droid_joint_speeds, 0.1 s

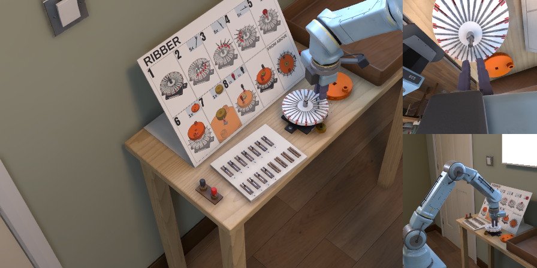R joints 7 33 4 101 -17 54 -86, 573 -37 838, 0 1 -100, 93 -36 0, 12. Torso joints 397. Camera 4 796 1887, 51 -40 -77, -69 -72 -8

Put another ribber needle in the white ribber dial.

[-0.63, -0.19, -0.29, 0.36, 0.27, -0.22, 1.52, 0.83, 0.000]
